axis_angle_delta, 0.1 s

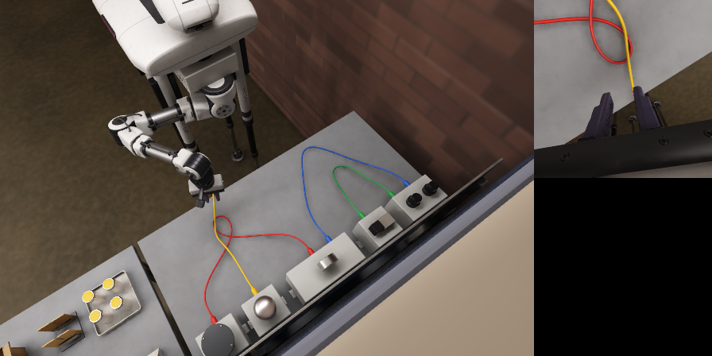R 520 -218 130, 4 -2 -100, -39 -92 0, 29. Base. Camera 1042 -269 1177, -40 22 -89, 55 83 -5

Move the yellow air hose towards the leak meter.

position: -3.1 0.5 -3.2; rotation: 0.34 0.67 -0.65 3.4
base: 0.0 0.0 0.0
